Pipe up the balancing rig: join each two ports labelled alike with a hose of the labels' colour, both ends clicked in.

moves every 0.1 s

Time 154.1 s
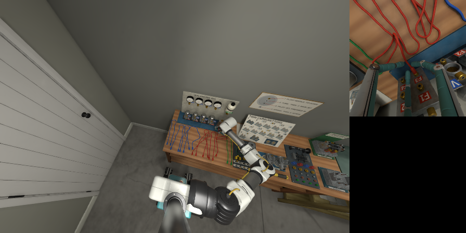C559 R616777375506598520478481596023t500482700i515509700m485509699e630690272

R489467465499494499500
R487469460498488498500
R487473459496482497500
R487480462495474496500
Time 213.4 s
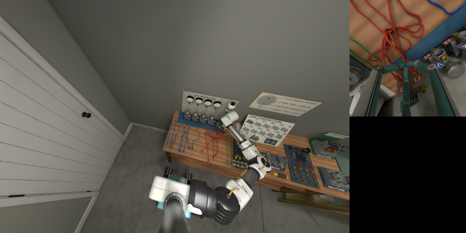C559 R617768382505598517489483598004t500490701i508496700m497495698e627690280

hold
R500496507
R499497501
R498499496
R498500492t500535485i464485479m532488482
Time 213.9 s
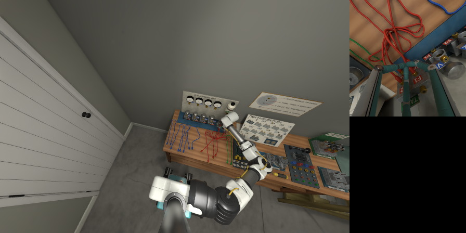C559 R616768380505598518489482598002t500490701i508497700m497496698e628690277

R498500493t500525489i473491485m522493488
Rt500506496i492501495m503503497
Rt500492499i505509499m490509501
R499499498t500488501i507509500m488510502
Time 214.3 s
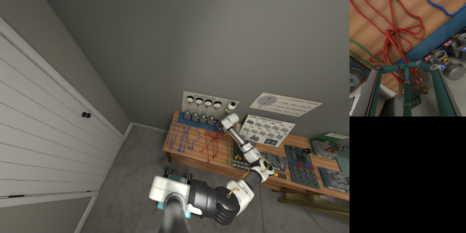C559 R616768378505598520489481598003t500492698i510501698m494501697e629690274

R498496497t500488501i508510501m488510502
R498492494t500495501i504503501m495503501
R496484489t500500501m499500500
R494478482t500502500i499499500m501499500
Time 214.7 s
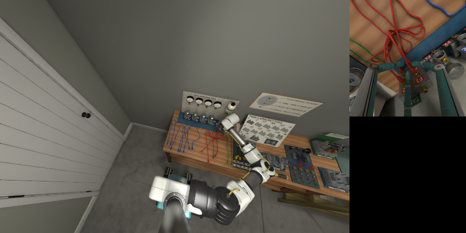C559 R616766377506598520489481597025t500481700i516510700m483510700e630690272

R491472473500498500500
R488470466499495500500e517483475
R485472461498489499500
R481477461497483498500m501500500
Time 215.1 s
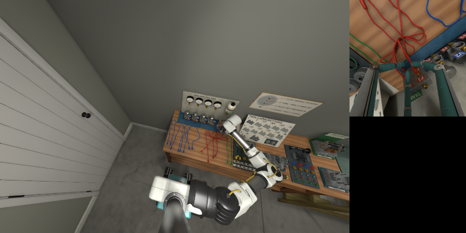C559 R613758367505598520484481597023t500483699i516509700m484509700e635685265

R478485465496475497500
R477493470495469497500
R476499474494464497500
R476503477494461497500
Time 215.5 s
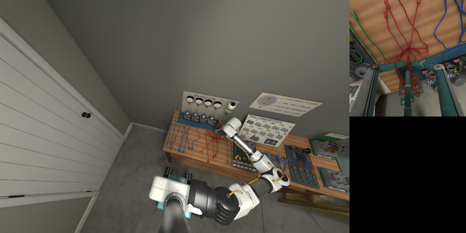C559 R606755357503599517456486589023t500483699i516509700m485509699e638682260

R475505479494459497500
R475505480495458497500
R475505480495458498500
R476506480495458499500
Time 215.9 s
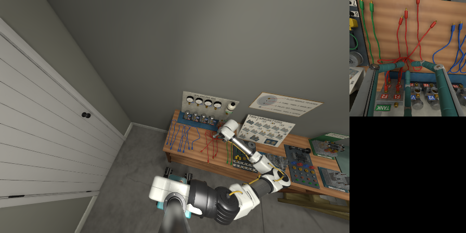C559 R599756351500599512424492565023t500483699i516509700m485509699e638682260

R476506480496458499500e502495499
R476506479496458500500
R475506479497458500500
R475506479497458501500
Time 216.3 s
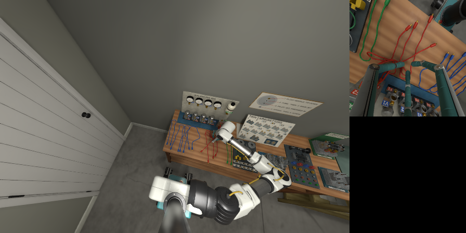C559 R592759345497600507403495525023t500483699i516509700m485509699e638680260

R476506480497458502500
R476508480497458502500
R476510480498458503500
R475512479498458503500
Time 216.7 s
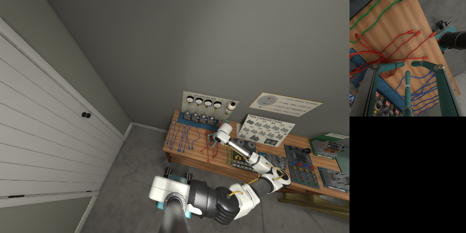C559 R583762337493600501404493474023t500483699i516509700m485509699e638681260

R475514479499458504500
R475516479499458504500
R476518480500459505500
R477518481500460505500
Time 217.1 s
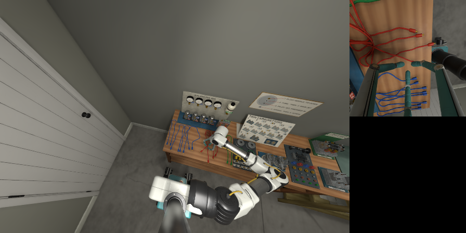C559 R576767331489599495426489434023t500483699i516509700m485509699e637683261

R480516483500465505500
R483513486500470504500
R486510489500478503500
R490507492500484503500
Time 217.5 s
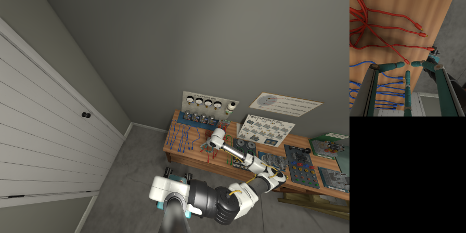C559 R571771326487599491451486414023t500483699i516509700m485509699e636685262

hold
R497501497
hold
hold
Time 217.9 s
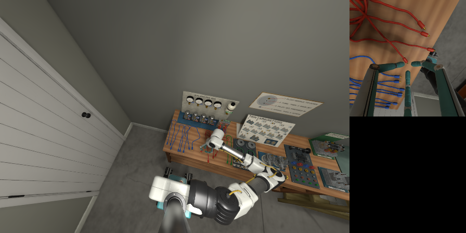C559 R569773325486598490461485409023t500483699i516509700m485509699e636686262

R498503501502500498500
R498508504503499496500
R498518508505499493500e495507506
R498525511507499491500
